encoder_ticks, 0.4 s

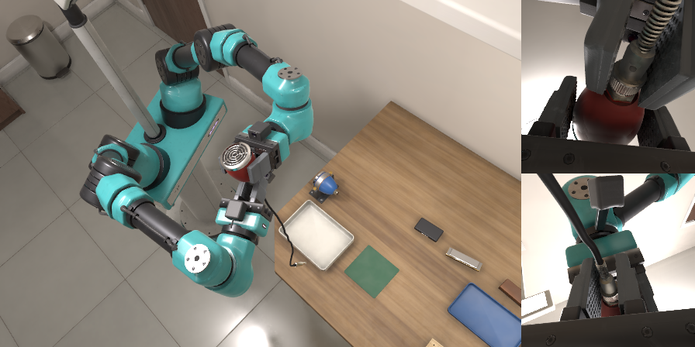R joints 8 34 42 80 109 91, 645 -270 596, -14 98 11, -97 -12 -21, 18. L joints -34 52 32 87 65 -94, 629 -277 661, -15 -93 33, 97 -8 22, 60. Camera 952 -580 1396, -33 36 -87, 89 42 -16
2140,2432,2525,2959,3288,3087,18,1660,2645,2412,3038,2785,981,60

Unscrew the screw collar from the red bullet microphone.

2145,2383,2622,2954,3192,3028,0,1660,2645,2410,3038,2785,982,50
